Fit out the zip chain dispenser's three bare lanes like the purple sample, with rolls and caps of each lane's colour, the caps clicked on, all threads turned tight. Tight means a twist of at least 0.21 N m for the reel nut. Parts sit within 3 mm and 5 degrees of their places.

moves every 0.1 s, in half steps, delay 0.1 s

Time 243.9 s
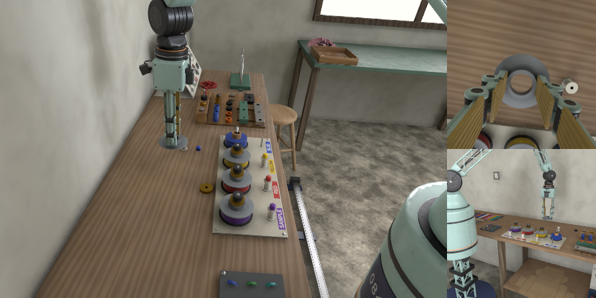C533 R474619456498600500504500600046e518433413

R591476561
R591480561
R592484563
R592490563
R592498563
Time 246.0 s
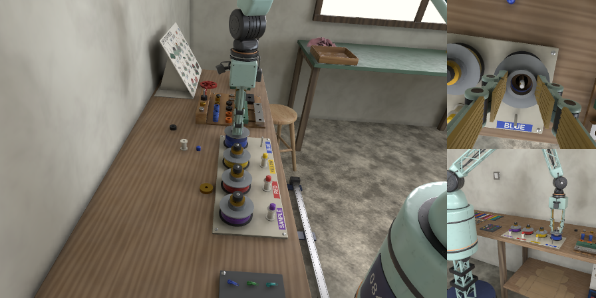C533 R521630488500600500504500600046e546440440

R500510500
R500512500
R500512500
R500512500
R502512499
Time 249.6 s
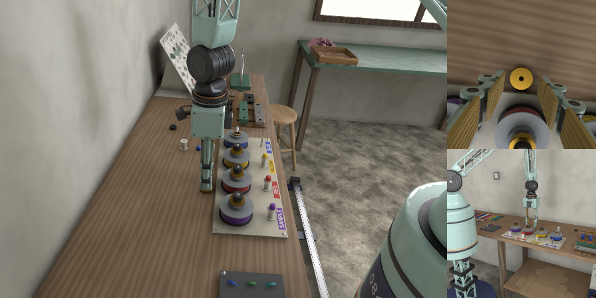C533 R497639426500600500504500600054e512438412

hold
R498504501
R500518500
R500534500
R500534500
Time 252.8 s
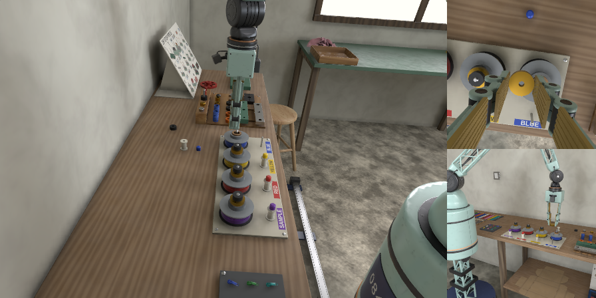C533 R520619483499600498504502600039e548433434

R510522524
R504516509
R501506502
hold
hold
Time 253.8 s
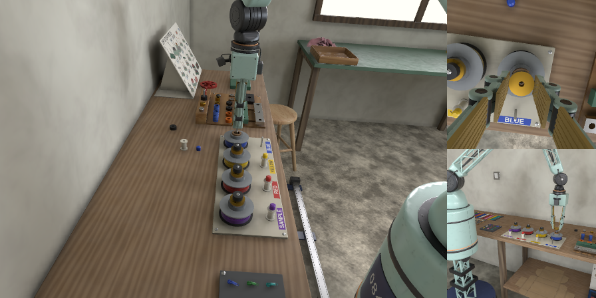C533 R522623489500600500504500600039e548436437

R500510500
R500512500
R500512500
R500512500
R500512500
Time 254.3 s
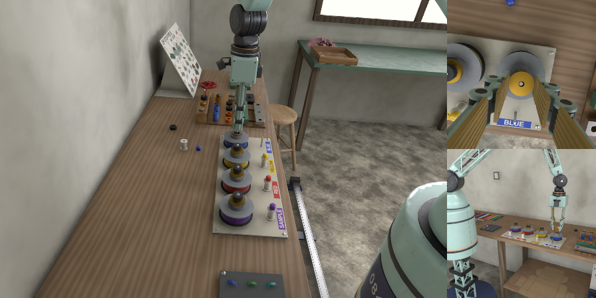C533 R522626489500600500504500600039e547438438

R500512500
R500512500
R500510500
R500510500
R500510500
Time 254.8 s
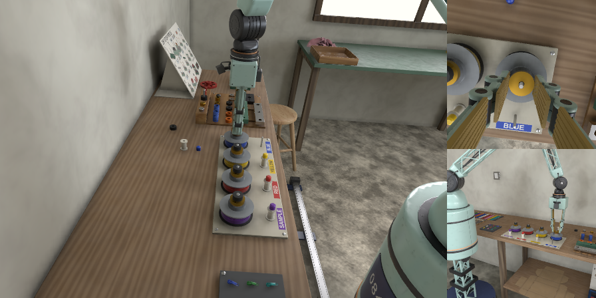C533 R522630489500600500504500600039e546440440

hold
hold
hold
R500502500500500500513
hold
R500500500
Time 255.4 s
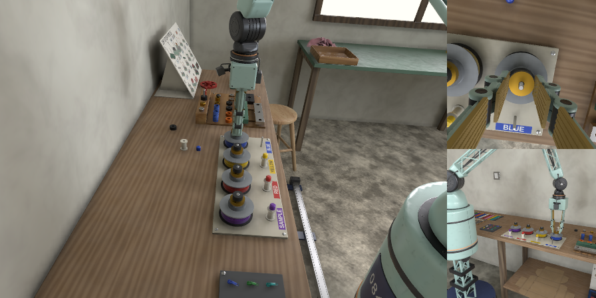C533 R522631489500600500504500600039e546441440

hold
hold
hold
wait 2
R496478502
R487458505500500500490
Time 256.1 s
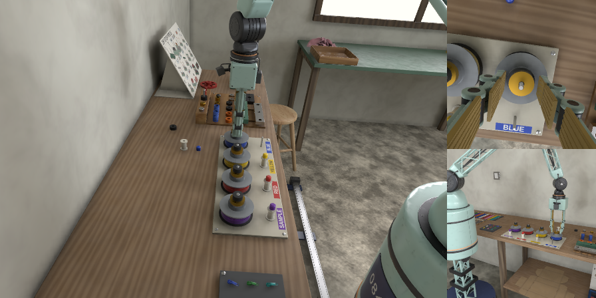C533 R521629489500600500504500600052e546440440

R458454518
R429470532
R407490542
R399504545
R396516546
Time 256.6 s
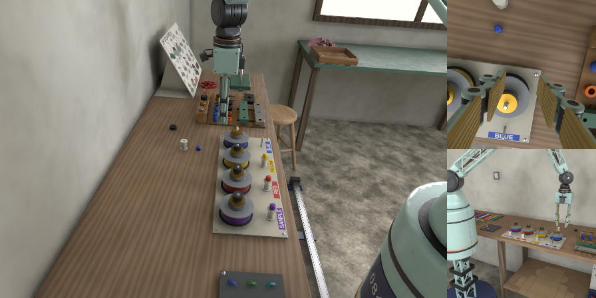C533 R503622497501600499504501600051e538443437

R396524546
R396528546
R398532546
R399538545
R403540543
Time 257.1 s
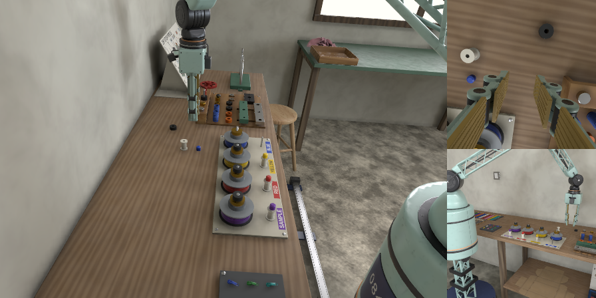C533 R476629509502600498504501600042e522462442

R416542538
R431540531
R455534521
R477526512
R492512506
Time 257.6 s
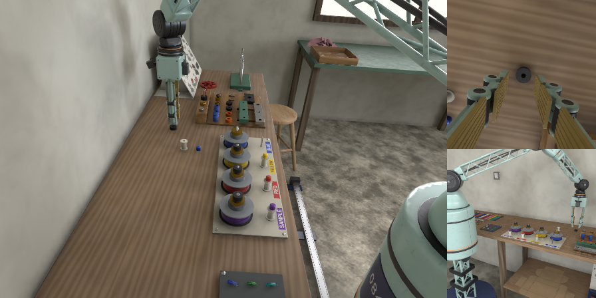C533 R460638516501600499504501600042e514478445

R496506502
hold
hold
R500518500
R500536500
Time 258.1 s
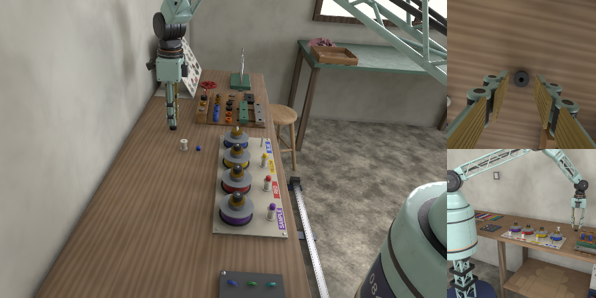C533 R460640516500600500504500600042e514478445

R500540500
R500524500
R500510500
hold
hold
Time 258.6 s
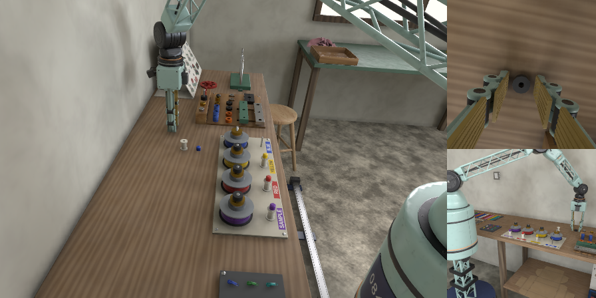C533 R460646516500600500504500600042e513482446

R500498500500500500477
hold
hold
hold
hold
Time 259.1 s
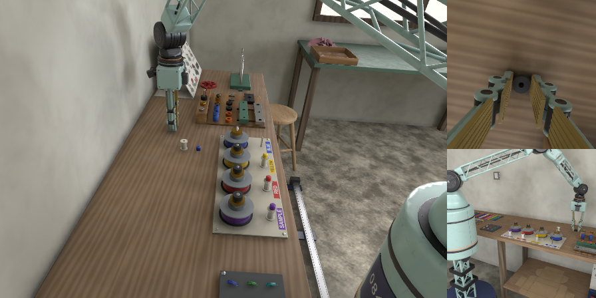C533 R460646516500600500504500600027e513482446

hold
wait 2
R507484497
R518468492500498500500
R536452483500490500500
R553448477500478500500
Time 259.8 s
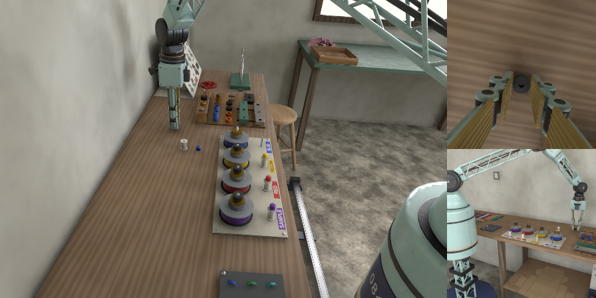C533 R464640514499600501501499600027e515475444

R566446470497460499500
R572448470497444497500
R573456467497434497500
R575460466497430497500
R579460466498426496500
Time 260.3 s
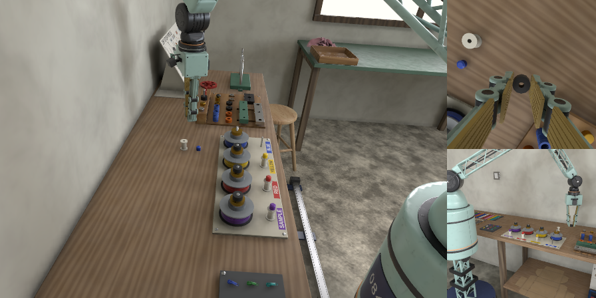C533 R482628506498600501452498588027e527454440

R579462466498422494500
R577468465498422494500
R577472465496424495500
R578476465497426497500
R581478466497426497500
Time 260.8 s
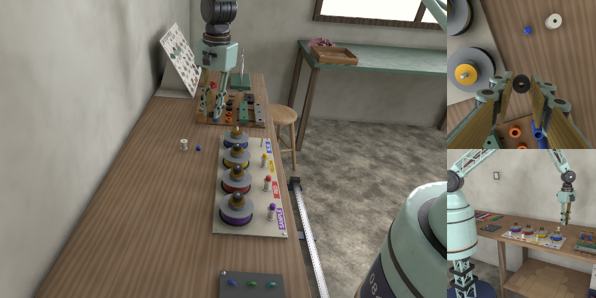C533 R503619497499600501407498535027e539439435

R579488466498428496500
R576496468498430496500
R561510474498436496500
R543522479498444496500
R524528490498466496500
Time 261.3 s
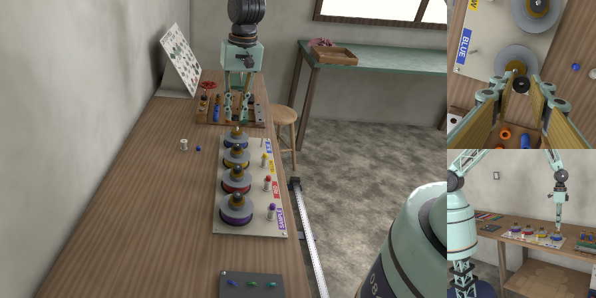C533 R520620489499600501403499475027e548433435

R511522495499486498500
R502510499
hold
R500500500
hold
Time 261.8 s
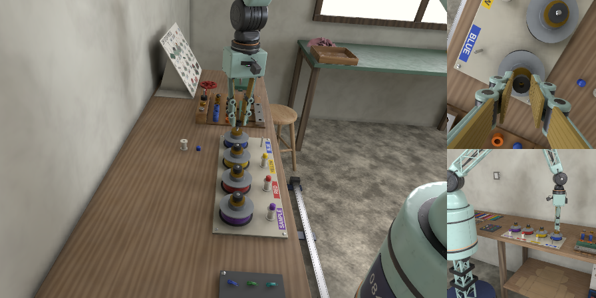C533 R522623488500600500405500469027e548435436

hold
hold
R498502501
R498506501
R500510500
R500512500
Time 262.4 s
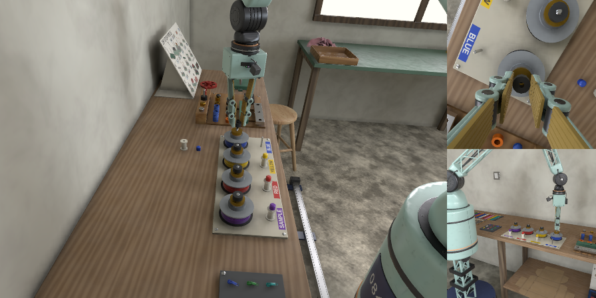C533 R521624488500600500405500469027e548436437

R500512500
R500512500
R500512500
R500512500
R500510500
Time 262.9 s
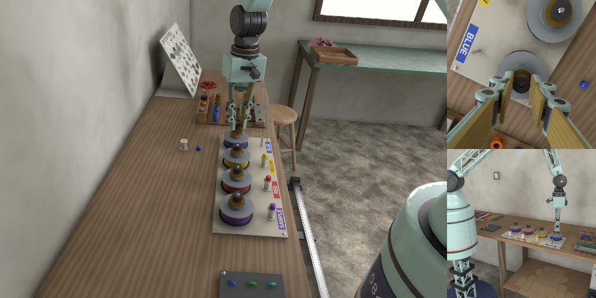C533 R522627488500600500405500469027e547438439

hold
R500500500
hold
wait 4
R500500500500534500500
R500500500500568500500
